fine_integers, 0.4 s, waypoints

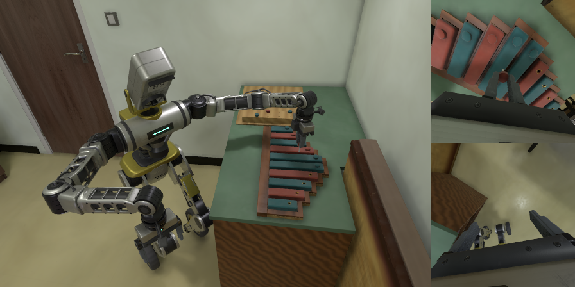R 502 -229 898, 0 0 -100, 0 -100 0, 110. L 444 477 904, -1 0 -100, 89 -46 -1, 20. Base. Camera 1030 -365 1652, -66 45 -60, 61 79 -7
50222,-22901,89828,31404,-8,-3,11000,44401,47691,90390,-26817,-16296,129,2023,0,0,0

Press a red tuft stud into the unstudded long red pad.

50224,-22900,89874,31415,-6,-3,11000,54334,43218,89205,-26846,-16304,35,0,-26,0,0
